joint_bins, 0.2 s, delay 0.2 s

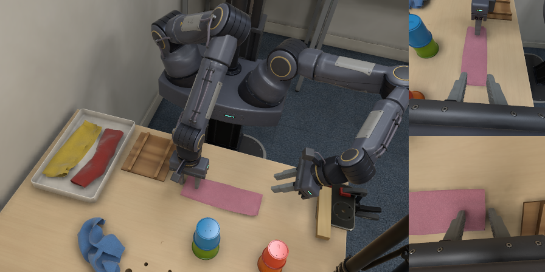R joints -59 74 -51 94 50 46 -9, 456 10 20, 0 3 -100, 1 -100 -3, 41. L joints 71 59 76 93 -33 72 -82, 450 267 147, 0 -71 -71, -100 -1 0, 33. Torso joints 446. Base. Camera 1049 193 988, -63 -16 -76, -31 95 6

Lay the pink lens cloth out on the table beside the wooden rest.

128 128 128 128 128 127 128 94 128 128 128 128 128 128 128 77 128 128 128 128
